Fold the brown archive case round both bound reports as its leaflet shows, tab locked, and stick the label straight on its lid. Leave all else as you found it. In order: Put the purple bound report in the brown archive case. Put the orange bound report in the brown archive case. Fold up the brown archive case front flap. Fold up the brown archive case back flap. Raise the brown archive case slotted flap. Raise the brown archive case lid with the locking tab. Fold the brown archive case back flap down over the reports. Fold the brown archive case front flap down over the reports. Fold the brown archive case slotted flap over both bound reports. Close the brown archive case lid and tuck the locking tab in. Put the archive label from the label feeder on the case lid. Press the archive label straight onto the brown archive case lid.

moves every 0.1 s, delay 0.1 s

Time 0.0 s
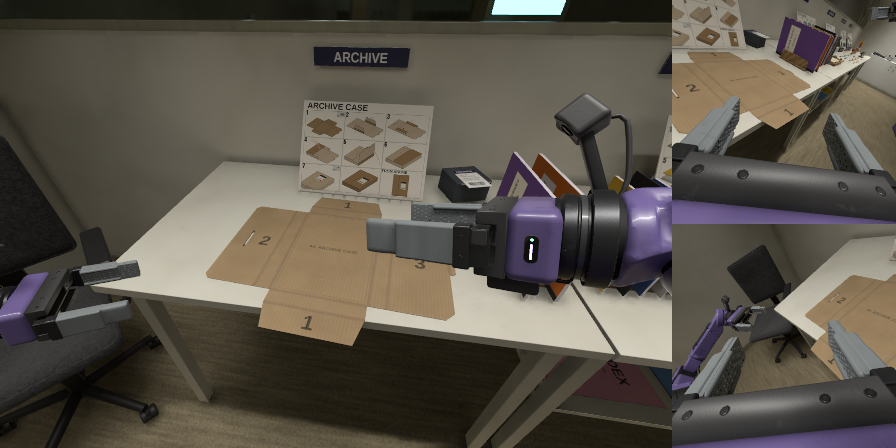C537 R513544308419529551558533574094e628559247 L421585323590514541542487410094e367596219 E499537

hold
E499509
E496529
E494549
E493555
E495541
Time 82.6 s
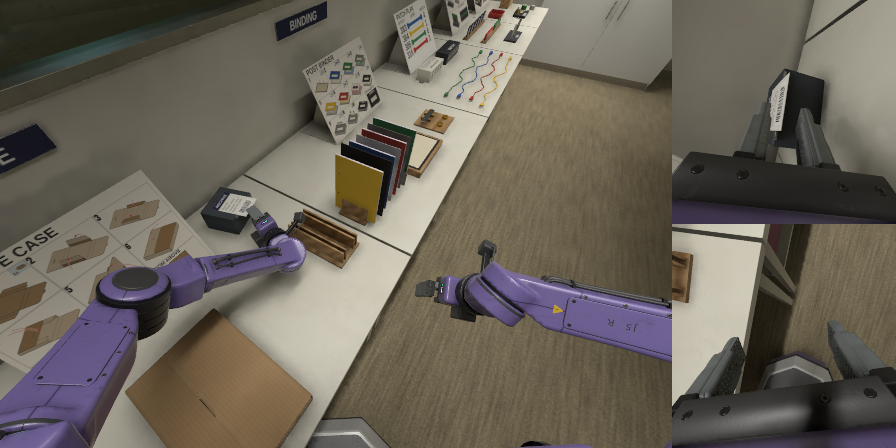C550 R556647320494591542597515483094e629575256 L437658393442517580520598494030e421604297 E498550

L491500513
L491500513
L491501512500501500500
L494501509
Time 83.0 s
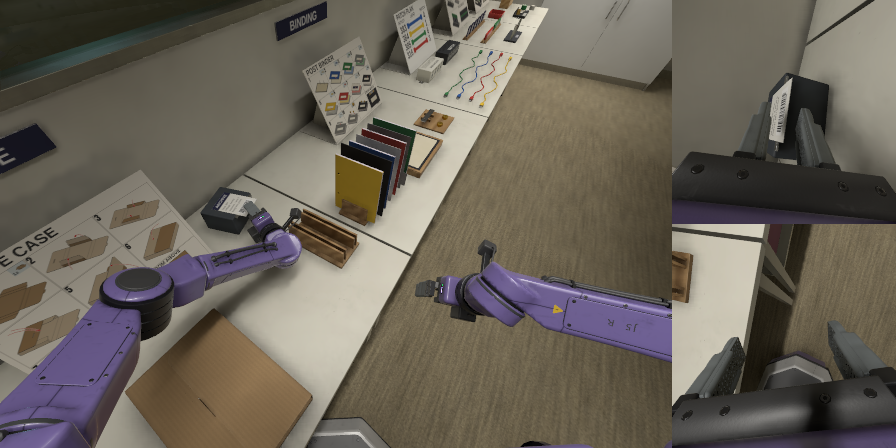C550 R556647320494591542597515483094e629575256 L434659397443516580520598494030e422605297 E498550

hold
hold
hold
L500499499500500500470
hold
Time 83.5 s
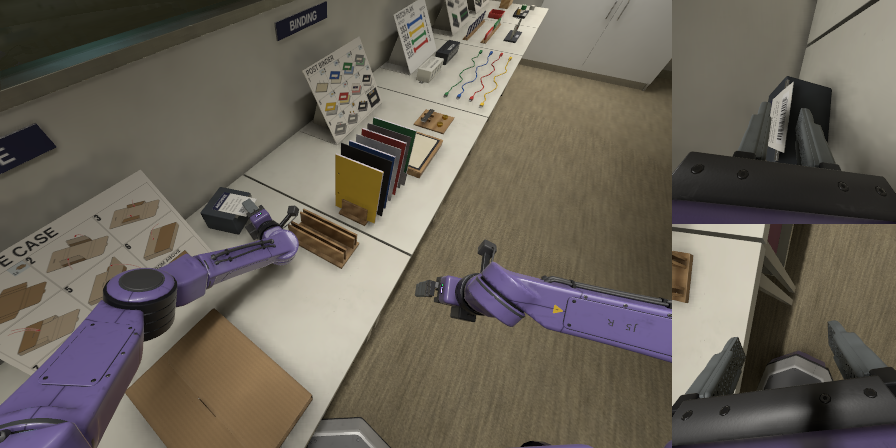C550 R556647320494591542597515483094e629575256 L433659399443516581520598494030e423605297 E498550

hold
L500500500
hold
L502499500
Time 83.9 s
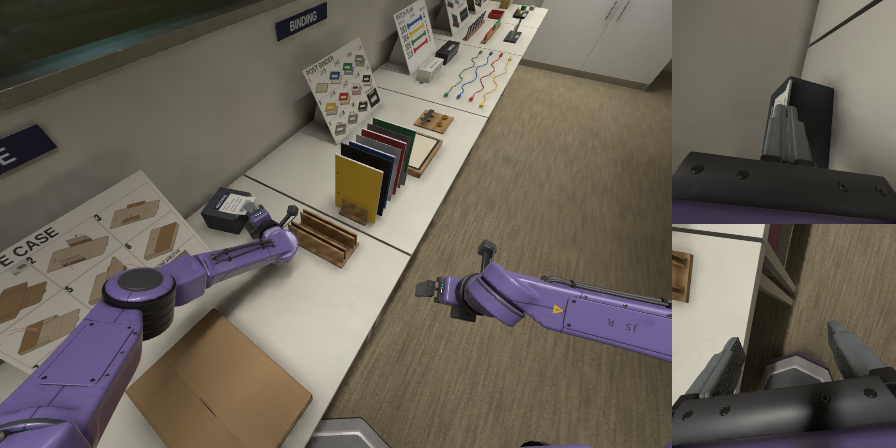C550 R556647320494591542597515483094e629575256 L432658399443516581519598494000e422605297 E498550

L503494499
L506486499
L509479498
L509474497
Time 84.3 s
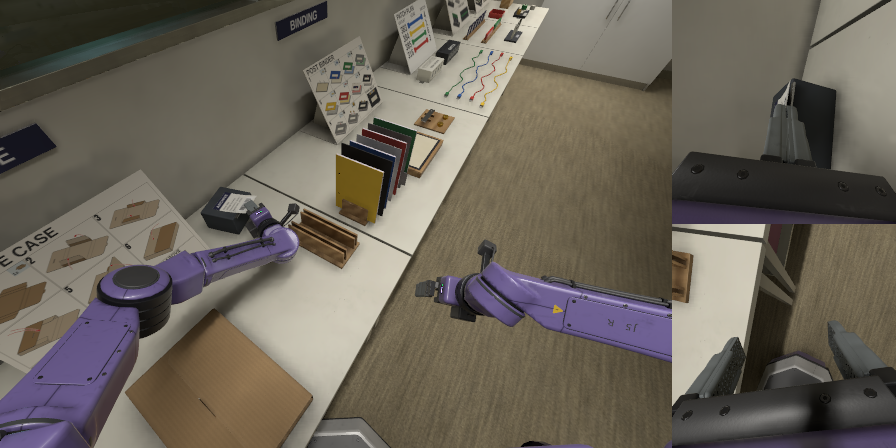C550 R556647320494591542597515483094e629575256 L434654398443516581520598494000e421602298 E498550

L510473495
L521478484500503500500e485487500
L534483470500507500500
L545488460500512499500
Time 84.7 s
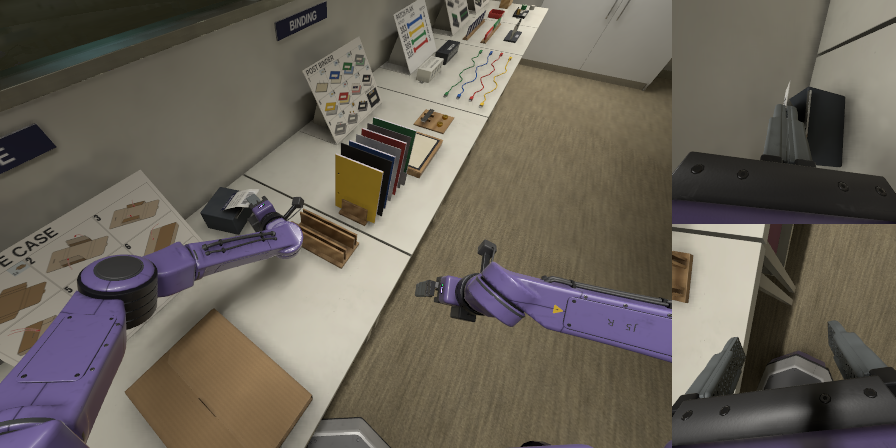C550 R556647320494591542597515483094e629575256 L441647393446517583520598493000e416597298 E498550

L549490456500515499500
L550494456499518499500
L550496458499521500500
L548497460499522500500e487496496
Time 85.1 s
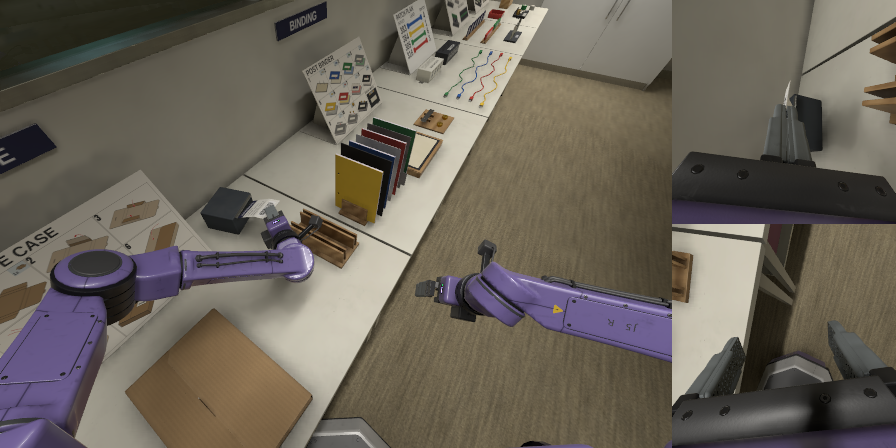C550 R556647320494591542597515483094e629575256 L458644379464518592519597488000e410593298 E498550

L547497461500523499500
L546498461500523499500
L545498463500522499500
L531499474500516500500
